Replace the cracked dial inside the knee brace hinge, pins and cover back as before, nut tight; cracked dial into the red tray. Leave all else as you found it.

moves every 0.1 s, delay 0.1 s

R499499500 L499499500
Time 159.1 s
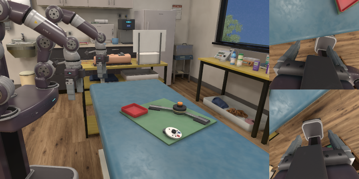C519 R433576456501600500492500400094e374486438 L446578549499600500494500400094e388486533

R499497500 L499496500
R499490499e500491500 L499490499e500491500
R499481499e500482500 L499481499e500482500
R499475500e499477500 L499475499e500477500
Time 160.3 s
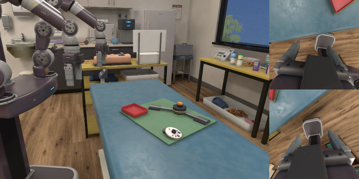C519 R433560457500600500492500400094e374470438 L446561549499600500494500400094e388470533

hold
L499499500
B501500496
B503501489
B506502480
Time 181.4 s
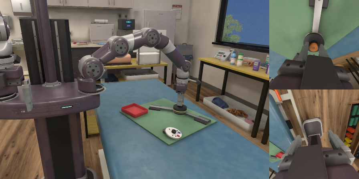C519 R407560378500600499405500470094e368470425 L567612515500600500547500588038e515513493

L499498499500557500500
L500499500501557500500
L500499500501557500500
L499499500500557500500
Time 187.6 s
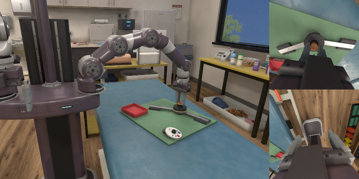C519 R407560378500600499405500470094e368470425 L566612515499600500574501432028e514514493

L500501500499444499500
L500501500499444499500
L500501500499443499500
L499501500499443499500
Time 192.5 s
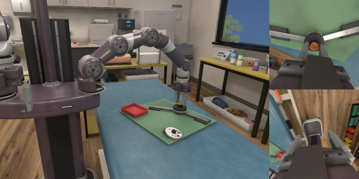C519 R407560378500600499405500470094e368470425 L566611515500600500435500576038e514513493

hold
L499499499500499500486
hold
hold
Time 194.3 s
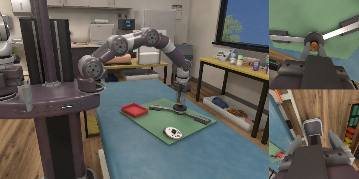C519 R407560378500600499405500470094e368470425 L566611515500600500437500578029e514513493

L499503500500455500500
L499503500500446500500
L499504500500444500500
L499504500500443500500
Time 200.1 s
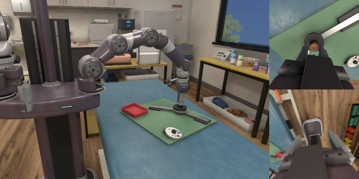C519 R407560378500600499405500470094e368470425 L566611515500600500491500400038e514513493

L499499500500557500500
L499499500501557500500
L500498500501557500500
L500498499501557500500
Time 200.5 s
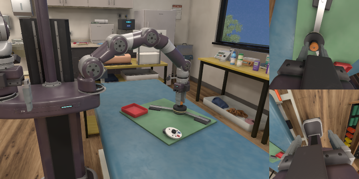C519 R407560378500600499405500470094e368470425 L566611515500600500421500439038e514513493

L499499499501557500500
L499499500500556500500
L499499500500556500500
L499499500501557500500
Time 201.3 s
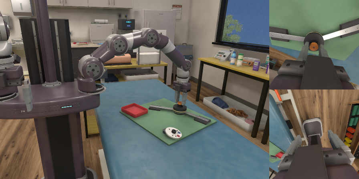C519 R407560378500600499405500470094e368470425 L566611515500600500437500578038e514513493

hold
L499499499500500500486
hold
hold
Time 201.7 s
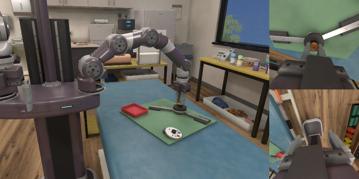C519 R407560378500600499405500470094e368470425 L566611515500600500439500580027e514513493

hold
L500499500500500500496
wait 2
L500500500500497500500
L499501500500492500500
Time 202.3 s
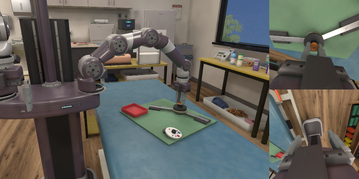C519 R407560378500600499405500470094e368470425 L566611515500600500439500579027e514513493

L499501499500474500500
L499502499500455500500
L499502500499445500500
L499503500499443500500
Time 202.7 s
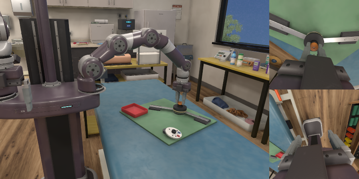C519 R407560378500600499405500470094e368470425 L566611515500600500411500545027e514513493

L499503500500443500500
L499503500500443500500
L499503500499443500500
L499503500499443500500
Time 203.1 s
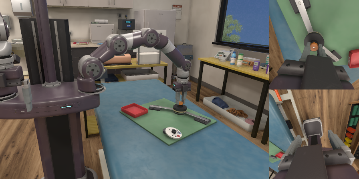C519 R407560378500600499405500470094e368470425 L566611515500600500406500466027e514514493

L499503499500443500500
L499503499500443500500
L499503499499442500500
L499503500499442500500
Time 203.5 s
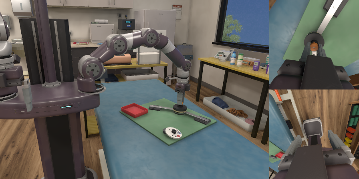C519 R407560378500600499405500470094e368470425 L566611515500600501460500408027e514513493

L499503500499443500500
L499503499499443500500
L499503499499443500500
L499503499499443500500
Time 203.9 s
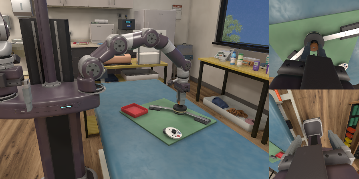C519 R407560378500600499405500470094e368470425 L566611515500600500540500408027e514514493

L499503499499443499500
L499503499499443499500
L499503499499443500500
L499503499499443500500
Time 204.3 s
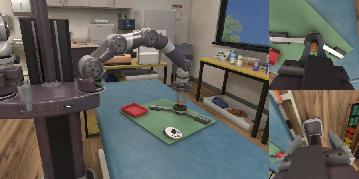C519 R407560378500600499405500470094e368470425 L566611515500600500594500466027e514514493

L499503499499443500500
L499503499499442500500
L499502499499442500500
L499502499500443500500
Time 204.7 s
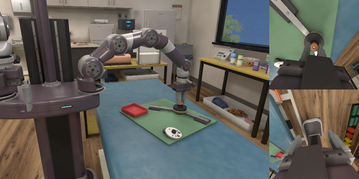C519 R407560378500600499405500470094e368470425 L566611515500600500589500546027e514514493

L499502499500443500500
L499501499499443499500
L499501499499443499500
L499500499499447500500
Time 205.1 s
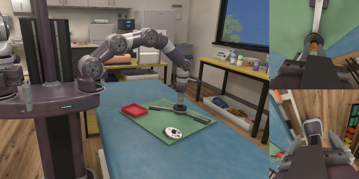C519 R407560378500600499405500470094e368470425 L566611515500600500527500596027e514513493

L499500499500465500500
L499500499500486500500
hold
hold
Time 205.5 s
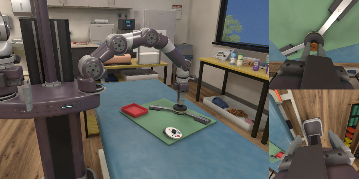C519 R407560378500600499405500470094e368470425 L566611515500600500487500599027e514513493

L499498499
L499497499
L500495499
L499495499
L499496500
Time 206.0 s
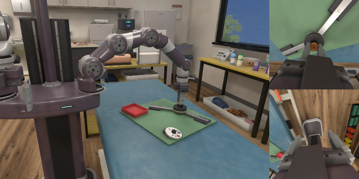C519 R407560378500600499405500470094e368470426 L566610515500600500487500599027e513513492

hold
hold
hold
L499493499
L499488497500501500500
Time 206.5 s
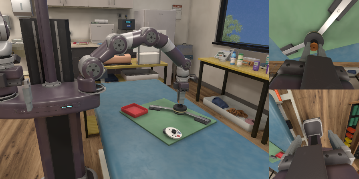C519 R407560378500600499405500470094e368470426 L566610515500600500487500599027e513512492

L497484489500508500500
L495483479500516500500
L493488466500526500500
L492496457500533500500
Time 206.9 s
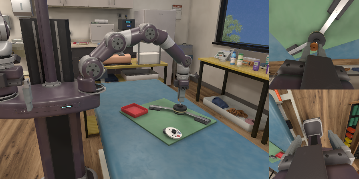C519 R407560378500600499405500470094e368470426 L566604511501600500498500600027e511507489

L492507459500537501500
L493516467500537501500
L496528481500536500500
L498536492500534500500
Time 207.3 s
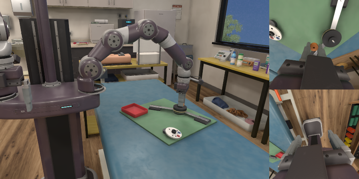C519 R407560378500600499405500470094e368470425 L563606495500600501547500588027e511504481

L499536498500530500500
L499531500500523499500
L499521500500513499500
L499511500500505499500
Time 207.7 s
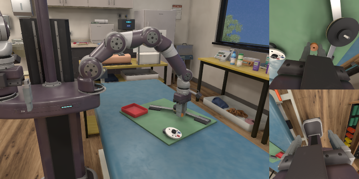C519 R407560378500600499405500470094e368470426 L563621492500600500580500560027e515513481

L500503500
L499501500
hold
hold
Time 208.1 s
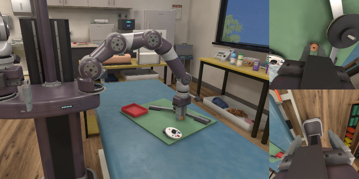C519 R407560378500600499405500470094e368470426 L563624492501600500582499557027e516515481

L499500500500500500517
hold
hold
hold
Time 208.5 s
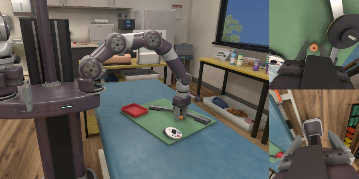C519 R407560378500600499405500470094e368470425 L563624492500600500582500557044e516515481

L499495500
L499489500
L499477500
L499464501500501500500
L500461508500509500500
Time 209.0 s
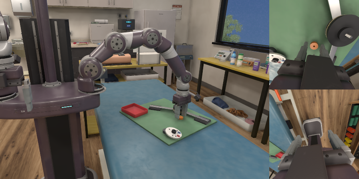C519 R407560378500600499405500470094e368470425 L563620492501600500582499557044e515512481

L503467520500523501500
L505479529500534501503
L506490534500539500500
L506497534500539500500
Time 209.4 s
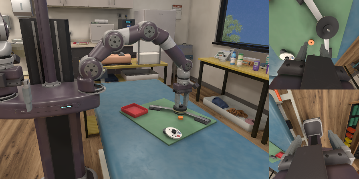C519 R407560378500600499405500470094e368470425 L564607500500600500595500531047e511506484

L505499532501536500500
L503499525501529500500
L502499517501520500500
L501499509501512500500
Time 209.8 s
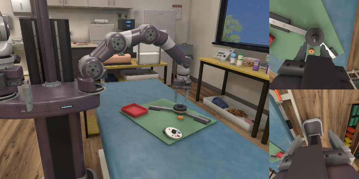C519 R407560378500600499405500470094e368470425 L566606512500600500598500481047e512510491

hold
hold
hold
L499503500
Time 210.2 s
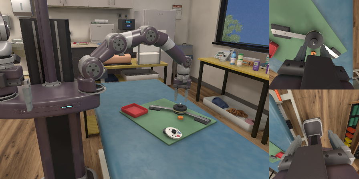C519 R407560378500600499405500470094e368470425 L566606515500600500596500471047e513511492

L499509500
L499516500
L499519500
L500516500
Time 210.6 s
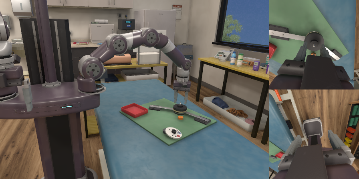C519 R407560378500600499405500470094e368470425 L566611515499600500596501471047e514513492

L500510500
L499504499
hold
hold
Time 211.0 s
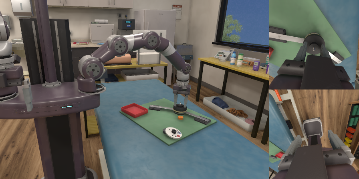C519 R407560378500600499405500470094e368470426 L566616515500600500596500471047e515516493

L500499500500500499478
hold
L499499500
hold
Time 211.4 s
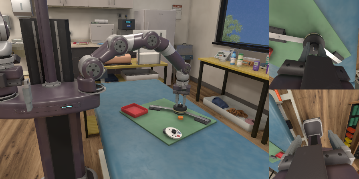C519 R407560378500600499405500470094e368470425 L566616515500600500596500471030e515516493

hold
L499499500500500500494
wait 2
L499493500
L499487500
L500480499
L499477499
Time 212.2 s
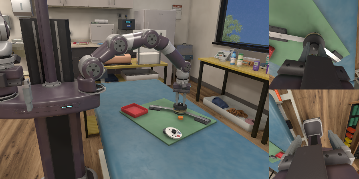C519 R407560378500600499405500470094e368470425 L566612515500600500596500471030e514514493

L495474497500502500500
L488475494500506501500
L475482487500514501500
L462492480500522501500
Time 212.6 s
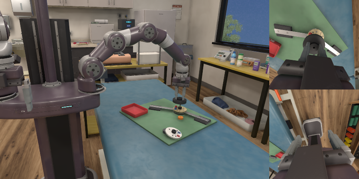C519 R407560378500600499405500470094e368470425 L564603513500600501594500465030e511507491

L454500475500528500500
L454506475500530501500
Re500501500 L467520482500530501500e496494496
L481534490500529501500
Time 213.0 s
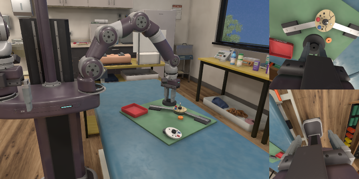C519 R407560378500600499405500470094e368470425 L546604503501600501573500431030e501496486

L492540496500524501500
L497535499500519500500
L499523500500511499500
L499512500500504499500
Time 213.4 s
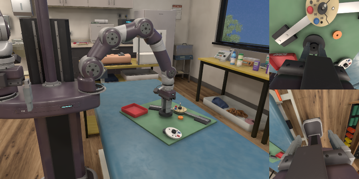C519 R407560378500600499405500470094e368470426 L543619502500600500547500412029e506502487

hold
hold
hold
L500500500500500500519
hold
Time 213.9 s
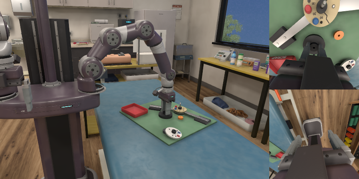C519 R407560378500600499405500470094e368470426 L543621502500600500546500411029e507504488

hold
hold
L499498499
L499494499
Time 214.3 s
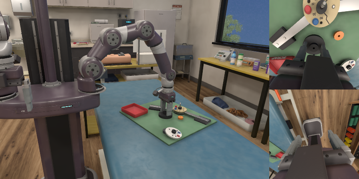C519 R407560378500600499405500470094e368470426 L543621502500600500546500411048e508505488

L499488500
L500477501
L502469503500499500488
L514470510500497500500
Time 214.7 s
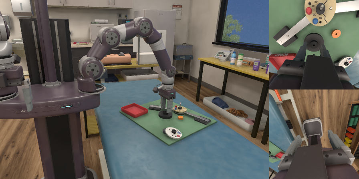C519 R407560378500600499405500470094e368470426 L544615502500600500546500411048e506501487

L526478518500495500489
L531488522500494500500
L529496521500495500497
L521499515500496500500
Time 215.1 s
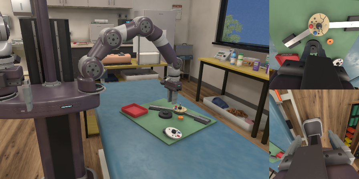C519 R407560378500600499405500470094e368470426 L554607510500600500552500415023e506501489

L513499509
hold
hold
hold
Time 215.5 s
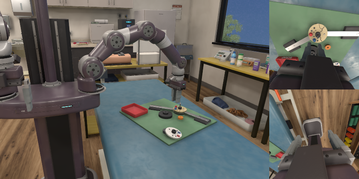C519 R407560378500600499405500470094e368470426 L559607513500600500554500416023e509505492

L500504499500498500500
L500511499500497500500
L500520499500497499500
L500525500
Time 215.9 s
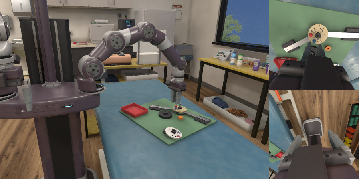C519 R407560378500600499405500470094e368470426 L559611513500600500556500417023e510507492

L499522500
L499514500
L499506499
hold
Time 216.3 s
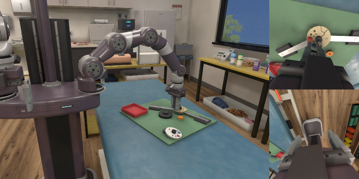C519 R407560378500600499405500470094e368470426 L559619513500600500557500418023e513512493

hold
L500498500500500500485
hold
hold
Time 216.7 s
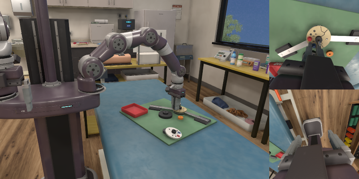C519 R407560378500600499405500470094e368470426 L559619513500600500557500418011e513513493

L499499500
hold
L499499500500500500497
L499499500500500500497
L499499500500500500497
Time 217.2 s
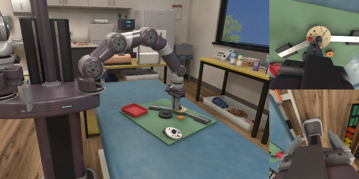C519 R407560378500600499405500470094e368470426 L559619513500600500557500418011e513513493

L499499500500500500497
L500498500500500500497
L500493500500500500497
L499486499500500500497
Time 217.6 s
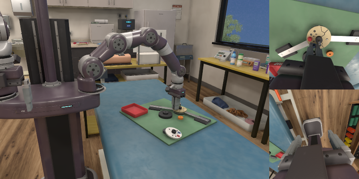C519 R407560378500600499405500470094e368470426 L559619513500600500557500418011e513513493

L499475498500500500497
L499469495500502500497
L501471481500508500497
L504479466500514500497
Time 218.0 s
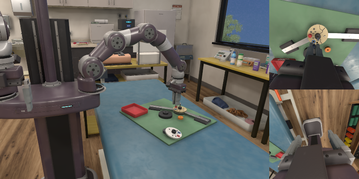C519 R407560378500600499405500470094e368470426 L559610512500600500556500417011e510507491

L506492455501518500497
L506504454500519500497
L503519468500513501504
L501527486499506500500
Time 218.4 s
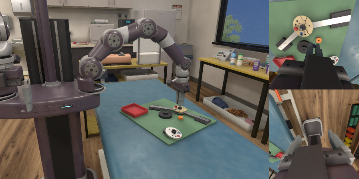C519 R407560378500600499405500470094e368470426 L562606496500600501536501407011e510503482

L500524497
L499514500
L499505500
hold
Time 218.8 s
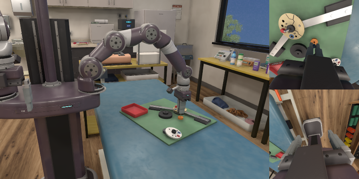C519 R407560378500600499405500470094e368470426 L562615492500600500530500405011e514508481

hold
hold
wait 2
L500501500
L500502500
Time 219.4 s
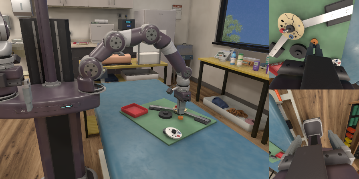C519 R407560378500600499405500470094e368470426 L562616492500600500531500405011e514509481

L500504500
L500504500
L500504500
L499504500
